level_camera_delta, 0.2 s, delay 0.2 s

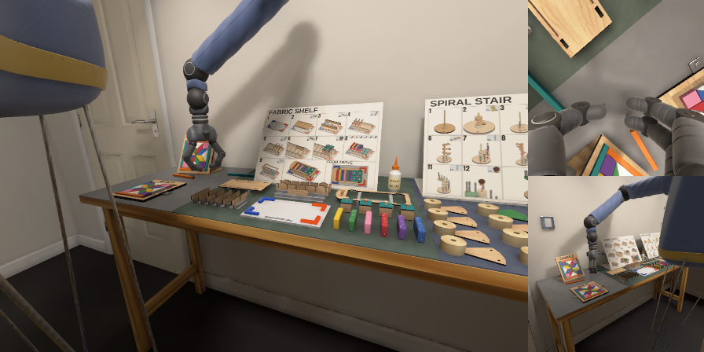R -239 204 902, -1 100 0, -92 -1 -40, 26, tips 0 -25 159, 15 24 160, -15 24 160. Camera 254, -1 26 97, 100 5 0

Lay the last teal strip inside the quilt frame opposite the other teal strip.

R591513549501434499501t500500500i500500500m500500500
